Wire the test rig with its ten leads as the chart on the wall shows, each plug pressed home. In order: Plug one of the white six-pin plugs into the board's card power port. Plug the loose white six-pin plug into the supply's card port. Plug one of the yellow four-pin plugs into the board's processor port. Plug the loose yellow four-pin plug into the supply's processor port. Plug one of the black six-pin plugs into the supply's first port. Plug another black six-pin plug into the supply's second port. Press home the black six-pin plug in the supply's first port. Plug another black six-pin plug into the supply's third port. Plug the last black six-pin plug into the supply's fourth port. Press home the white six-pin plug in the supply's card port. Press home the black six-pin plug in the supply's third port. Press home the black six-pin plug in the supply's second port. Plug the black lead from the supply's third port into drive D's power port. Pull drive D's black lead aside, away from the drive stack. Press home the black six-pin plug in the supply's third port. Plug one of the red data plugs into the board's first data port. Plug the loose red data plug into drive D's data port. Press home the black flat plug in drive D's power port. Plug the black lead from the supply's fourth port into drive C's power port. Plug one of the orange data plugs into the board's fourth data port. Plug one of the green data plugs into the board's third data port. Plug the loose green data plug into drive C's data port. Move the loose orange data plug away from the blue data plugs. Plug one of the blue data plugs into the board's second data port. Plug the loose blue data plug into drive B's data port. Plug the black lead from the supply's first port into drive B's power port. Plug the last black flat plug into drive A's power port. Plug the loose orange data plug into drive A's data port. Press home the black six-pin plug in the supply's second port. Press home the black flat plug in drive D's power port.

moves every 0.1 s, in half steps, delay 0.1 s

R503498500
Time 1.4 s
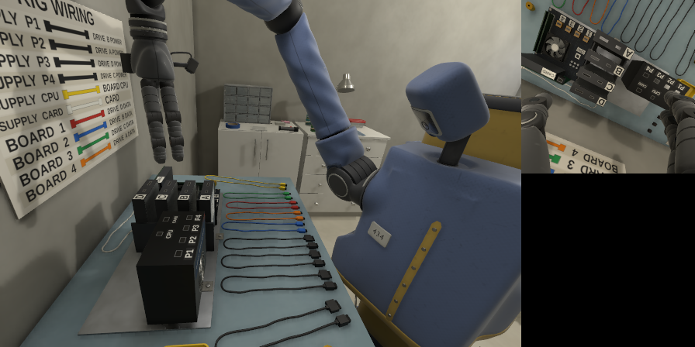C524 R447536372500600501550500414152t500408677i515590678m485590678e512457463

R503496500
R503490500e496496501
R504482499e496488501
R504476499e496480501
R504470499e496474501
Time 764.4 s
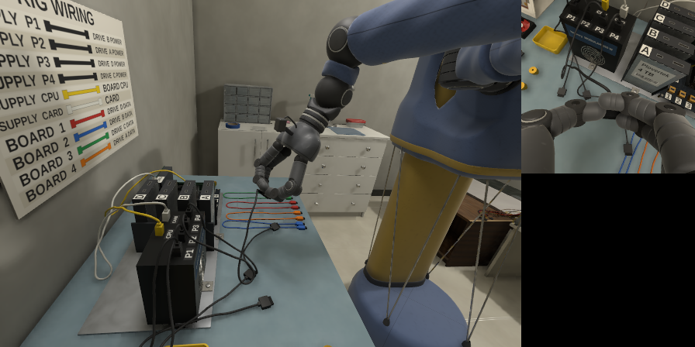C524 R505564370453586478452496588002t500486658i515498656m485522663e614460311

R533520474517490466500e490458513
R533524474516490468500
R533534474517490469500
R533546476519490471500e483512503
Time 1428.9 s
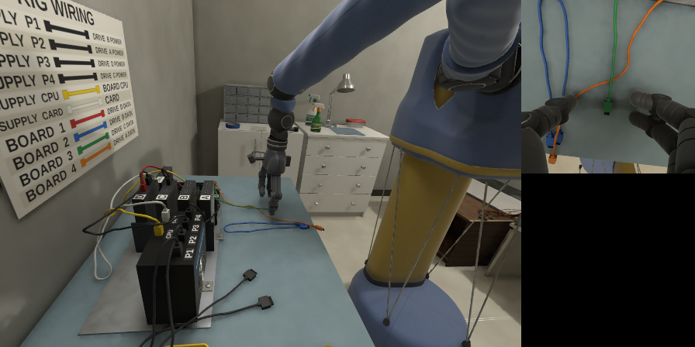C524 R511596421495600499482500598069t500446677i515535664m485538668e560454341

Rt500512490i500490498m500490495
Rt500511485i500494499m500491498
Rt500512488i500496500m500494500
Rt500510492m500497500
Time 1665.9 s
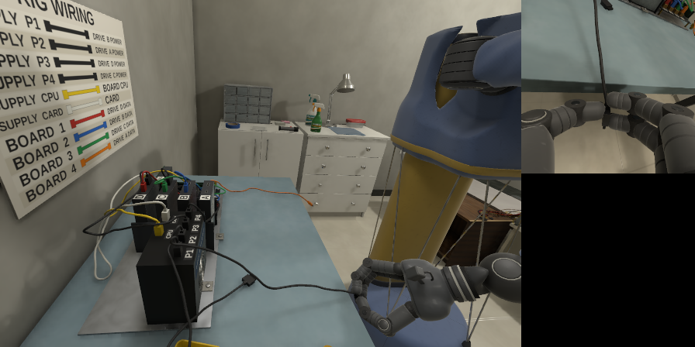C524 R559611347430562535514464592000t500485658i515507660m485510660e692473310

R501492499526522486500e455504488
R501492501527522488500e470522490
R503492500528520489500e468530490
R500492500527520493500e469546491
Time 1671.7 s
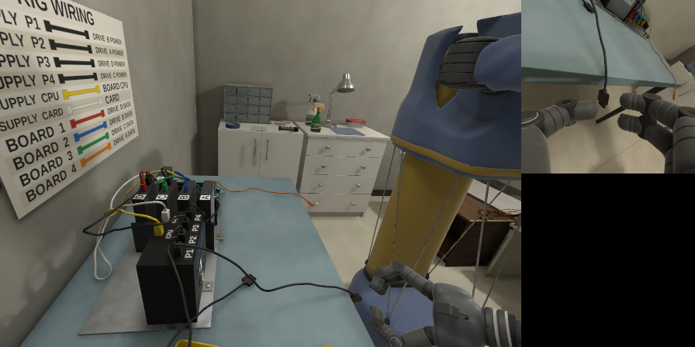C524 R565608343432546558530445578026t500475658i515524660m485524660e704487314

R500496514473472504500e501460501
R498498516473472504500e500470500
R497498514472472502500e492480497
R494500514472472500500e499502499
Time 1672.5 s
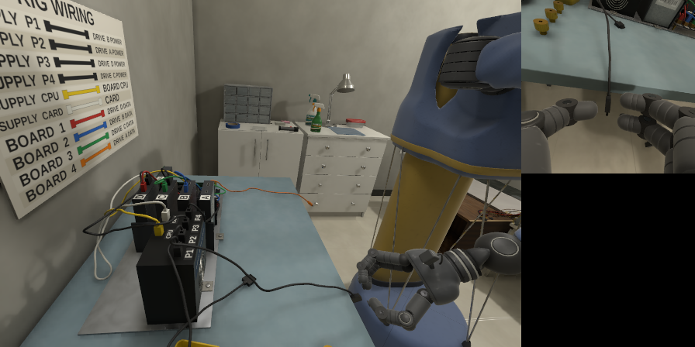C524 R562609346418557504493483598026t500475659i515524660m485523660e706482315

R499500504494492500500
hold
hold
R501498504
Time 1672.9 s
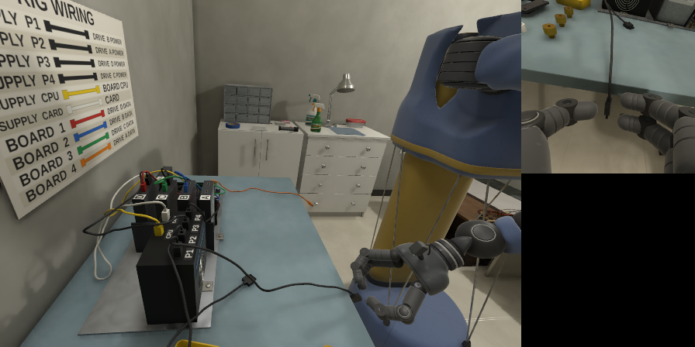C524 R561609346419558494485490598026t500475659i515524660m485523660e707487315

hold
hold
R501498504
hold
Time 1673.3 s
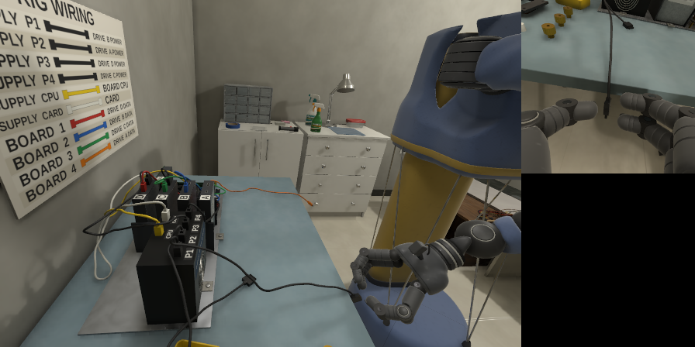C524 R561609347419558494485490598026t500475659i515524660m485523660e707487315

hold
hold
R496500501
R492502500
R490504501
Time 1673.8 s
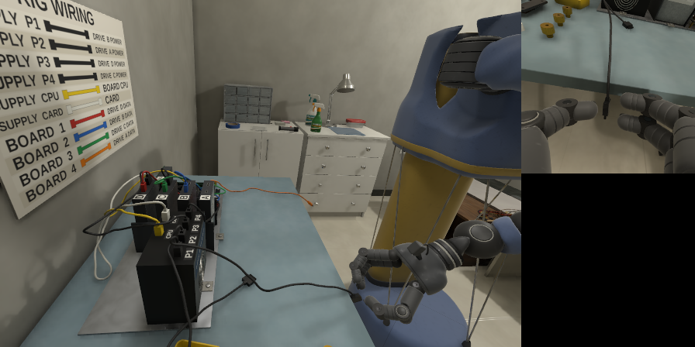C524 R560610347419558494485490598026t500475659i515524660m485523660e707488315

R492502500
R492502500
R492502500
R490504501
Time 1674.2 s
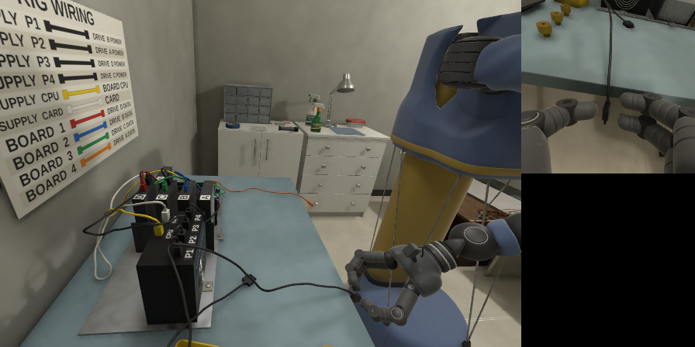C524 R558611347419558494485490598026t500475659i515524660m485523660e704489314

R490502501
R496500501
hold
hold
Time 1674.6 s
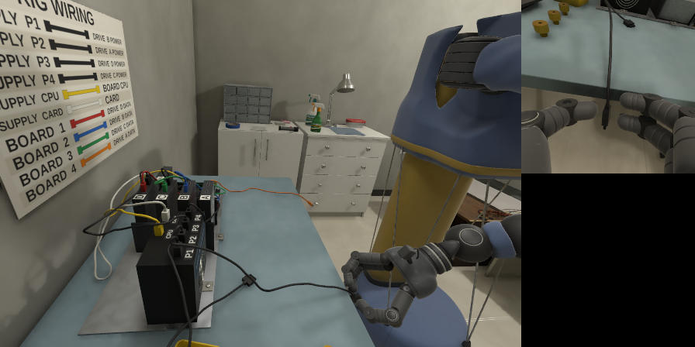C524 R557612346419558494485490598026t500475659i515524660m485523660e702491313

R501496501
hold
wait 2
R501496499
hold
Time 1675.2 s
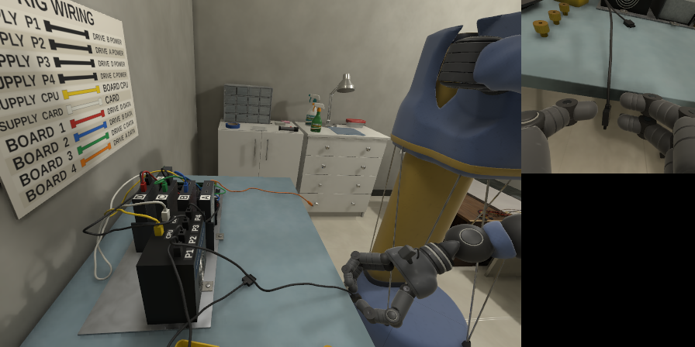C524 R557612346419558494485490598026t500475659i515524660m485523660e703491313

R501496501
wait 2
Rt500505500i500495500m500495500
hold
Rt500505500i500495500m500495500
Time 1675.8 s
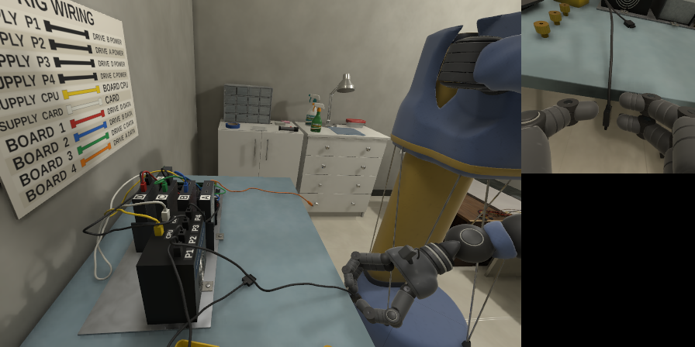C524 R556612346419558494485490598021t500478659i515522660m485521660e703491313

Rt500503500i500495500m500495500
Rt500503500i500495500m500495500
Rt500503499i500495500m500495500
Rt500504499i500495500m500495500
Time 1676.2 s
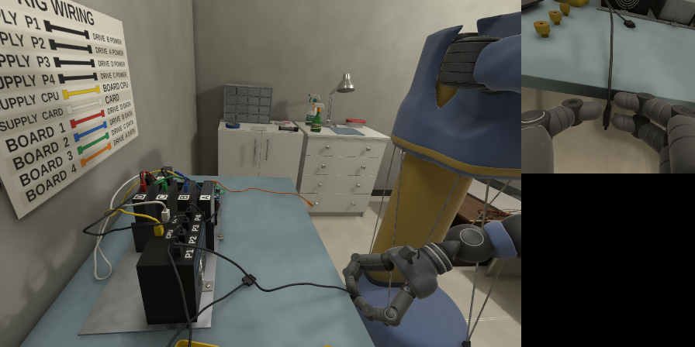C524 R556612346419558494485490598011t500482659i515516660m485515660e703491313

Rt500504500i500495500m500495500
Rt500504500i500495500m500495500
Rt500498500i500495500m500499500
Ri500495500m500501500
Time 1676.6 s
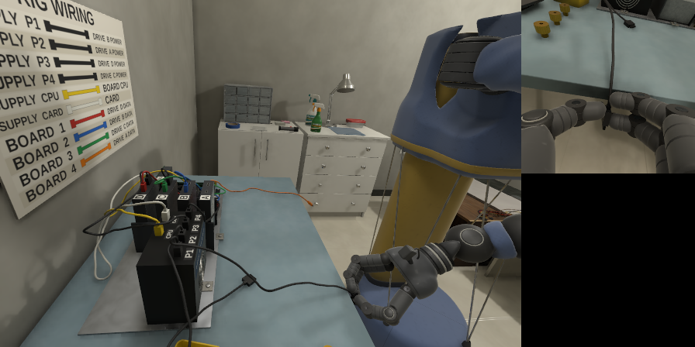C524 R556612346419558494485490598003t500486659i515511660m485511661e703491313

Ri500494499
Ri500494500
Rt500503499i500499499m500498499
Rt500505498i500499498m500495498
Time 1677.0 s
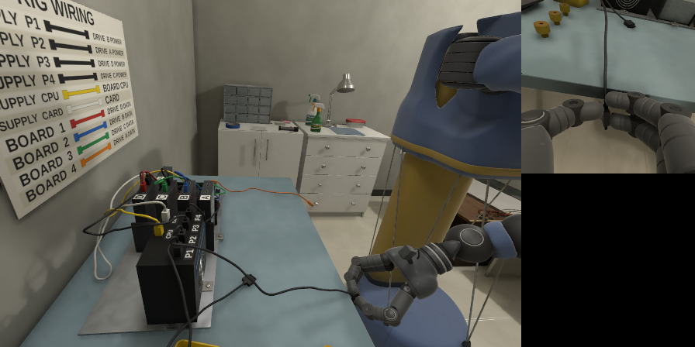C524 R556612346419558494485490598003t500483659i515505661m485512661e703491313

Rt500507497i500497497m500494497
hold
Rm500495498
hold
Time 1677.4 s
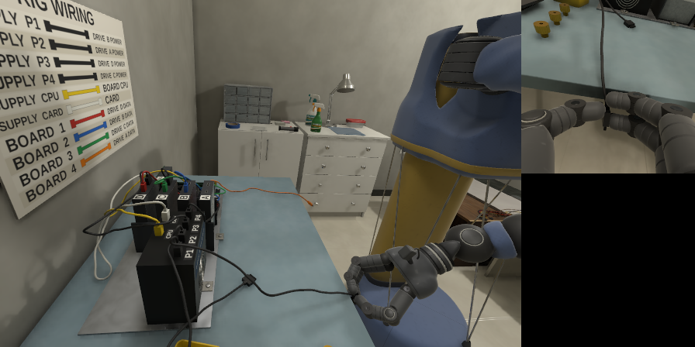C524 R556612346419558494485490598000t500485658i515506660m485510660e703491313

hold
Rt500506498
hold
hold
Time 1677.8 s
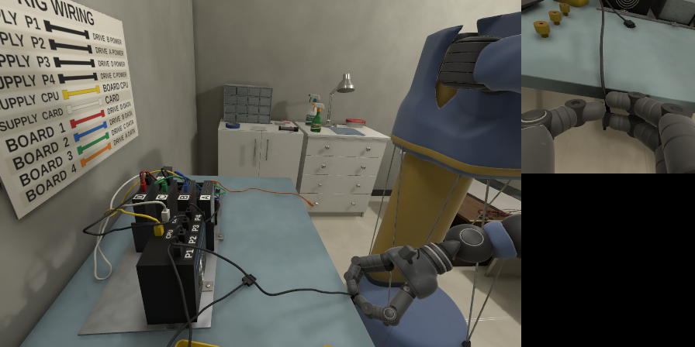C524 R556612346419558494485490598000t500486658i515506660m485510660e703491313

hold
hold
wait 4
R507488502e499486499
R511480503500500497500e493470496
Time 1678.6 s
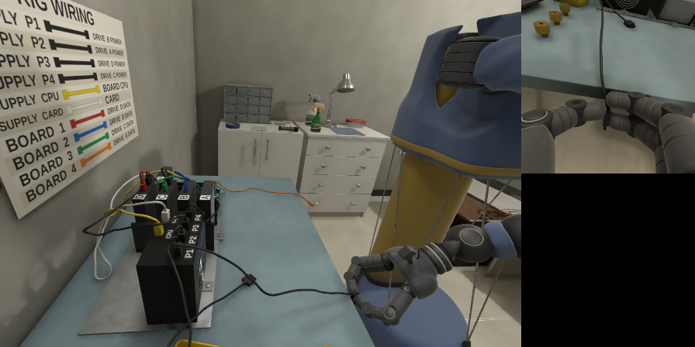C524 R556612346419558494485490598000t500486659i515506660m485510660e703491313

R506472503502502484500
R499468501503502472500
R493464501505502465500
R493468501506502460500e381364484
